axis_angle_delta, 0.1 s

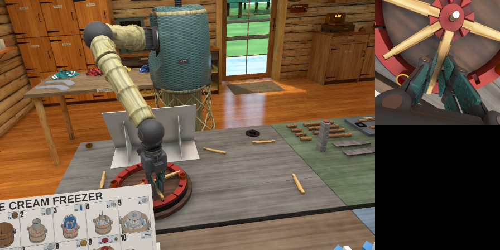R 904 -181 77, -5 -3 -100, -40 92 0, 15. Base. Camera 1705 -115 696, -90 7 -43, 10 99 -5

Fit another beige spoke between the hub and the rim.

position: 0.0 0.1 -0.2; rotation: 0.05 0.03 1.00 0.5; gripper: 1.0
base: 0.0 0.0 0.0
